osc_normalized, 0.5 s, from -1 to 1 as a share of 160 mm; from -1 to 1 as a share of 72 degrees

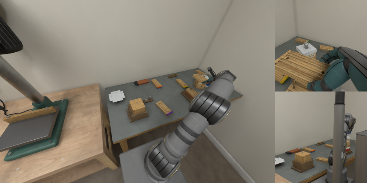R 352 -532 214, 60 -2 -80, -2 -100 1, 52, tips 12 8 105, 18 72 105, 3 73 105. Base. Camera 17 130 631, 68 -24 -69, -34 -94 0

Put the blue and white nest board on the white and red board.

[0.003, -0.003, -0.030, 0.000, 0.000, 0.000, 0.08, 0.000, 0.000, 0.000, 0.000, 0.000, 0.000, 0.000, 0.000, 0.000, 0.000, 0.000, 0.000]
